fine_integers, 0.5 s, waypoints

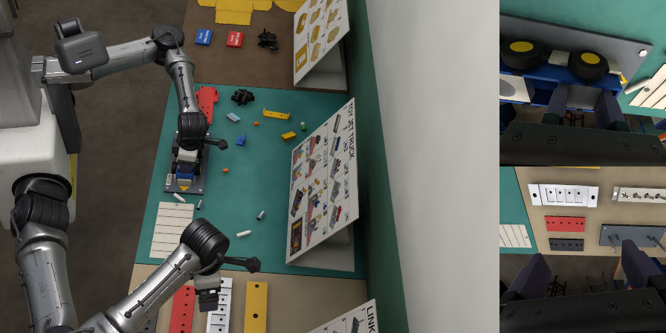R 391 -429 1075, 0 0 -100, 0 -100 0, 94. L 391 92 855, -12 3 -99, -22 -98 0, 35. Base. Camera 334 -1005 2194, 14 62 -78, 99 -16 5
39062,-42918,107485,31400,14,10,9400,39118,9178,85460,-31038,3441,1970,3496,0,0,0

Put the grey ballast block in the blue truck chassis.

39064,-42896,107476,31400,16,13,9400,39094,9242,85309,-31010,3451,2015,4996,-4,2,2
